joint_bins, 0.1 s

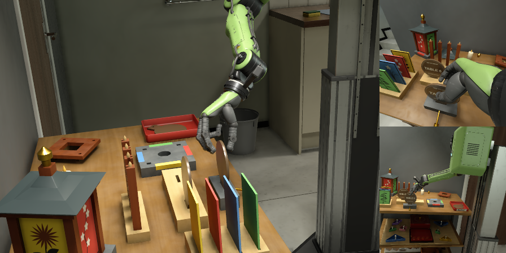R joints -22 49 90 -47 123, 393 -544 139, 50 6 -86, 10 -100 -1, 27, tips 15 26 124, 24 68 125, 6 68 125, -10 40 66. Torso joints 897. Camera 1460 -637 603, -93 2 -36, 4 100 -6

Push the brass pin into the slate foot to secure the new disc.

128 128 128 128 128 72 128 128 128 128 128 128 128 128 128 128 128 128 135
